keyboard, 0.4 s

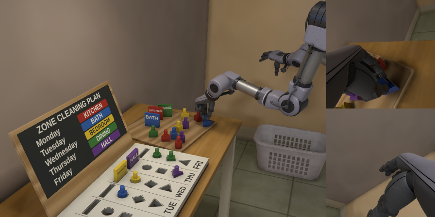R 591 534 1917, -8 74 67, -61 -57 55, 96, tips 15 -12 123, 26 105 124, 5 106 125, -16 106 122, -40 102 103. L 210 690 1573, 0 100 0, 45 0 -89, 8, tips 15 -34 124, 21 -58 126, 5 -56 125, -11 -40 64, -27 -38 57. Base. Camera 745, 0 38 92, 100 0 0

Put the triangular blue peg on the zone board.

L> a1 r17 s2 x8 thumb 0 -1 0 index 0 3 -1 middle 0 2 -1 ring 0 0 -4 little 0 0 -1
